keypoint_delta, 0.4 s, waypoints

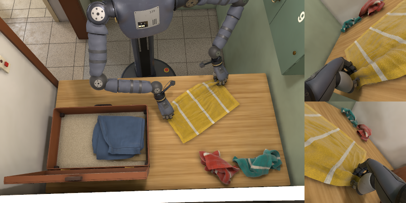R 70 1385 449, 2 100 -1, 54 -2 -84, 11, tips 16 36 123, 20 62 124, 4 62 124, -12 60 122, -28 62 109. L 385 1385 655, 1 100 -1, -55 2 84, 10, tips 16 -39 122, 20 -64 124, 4 -64 124, -12 -62 122, -28 -64 110. Base. Camera 1402, -2 94 35, 100 2 0

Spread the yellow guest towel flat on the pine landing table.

R500499500498499504503499496t500496501i500500500m500499501r500497500l500498500 L500499500497500505503500496t500505502i500499501m500500501r500503500l500502500 B500500500
